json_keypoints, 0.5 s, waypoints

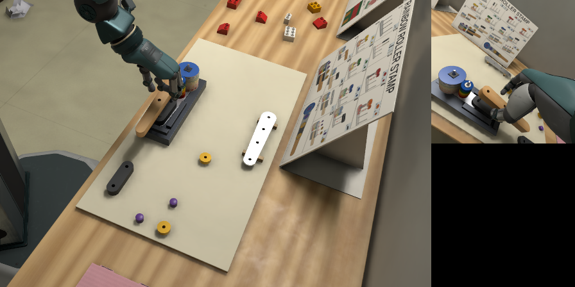R 393 -152 117, 7 9 -99, 80 -60 0, 24, tips 15 20 124, 15 74 125, 6 43 75. Base. Camera 289 -805 763, 22 59 -78, 97 -24 10
{"arm": {"points": [385.2, -163.4, 236.2, 375.6, -138.8, 117.1, 411.2, -165.3, 117.0], "thumb": [14.8, 19.6, 123.9], "index": [15.4, 74.3, 125.3], "middle": [5.9, 43.5, 74.9]}, "base": [0.0, 0.0, 0.000]}

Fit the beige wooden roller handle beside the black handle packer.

{"arm": {"points": [390.1, -156.7, 227.3, 388.5, -130.3, 109.0, 415.6, -151.5, 108.9], "thumb": [15.4, 26.2, 123.9], "index": [15.5, 67.7, 125.3], "middle": [5.8, 43.4, 74.7]}, "base": [0.1, 0.0, 0.000]}
